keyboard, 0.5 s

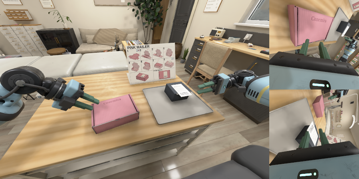R 378 335 392, -94 33 -5, -33 -94 0, 32. L -181 304 254, 60 77 21, 73 -63 25, 34. Base. Head -14 41. Camera 456, 0 65 76, 100 0 0

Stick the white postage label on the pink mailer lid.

R> a34 f32 s1 j5
